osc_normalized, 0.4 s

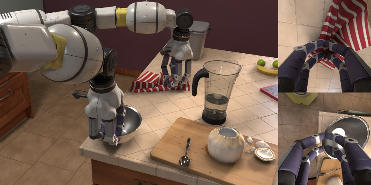R 643 25 76, 5 20 -98, 26 94 21, 0, tips 30 -10 231, 29 14 232, -29 15 233, -29 -8 231. L 940 565 31, -7 1 -100, -52 85 4, 0, tips 29 10 236, 29 -14 236, -29 -13 235, -29 13 236. Camera 722 -990 816, 2 88 -48, 100 -1 2

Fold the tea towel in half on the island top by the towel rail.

[0.000, -0.001, 0.000, 0.000, 0.000, 0.000, 1.00, 0.000, 0.000, 0.000, 0.000, 0.000, 0.000, 0.000, 0.000, 0.000, 0.000, 0.000, 0.000, -0.018, -0.208, 0.136, 0.138, -0.076, -0.264, 1.00, 0.000, 0.000, 0.000, 0.000, 0.006, -0.003, 0.000, 0.008, -0.004, 0.000, 0.000, 0.000]
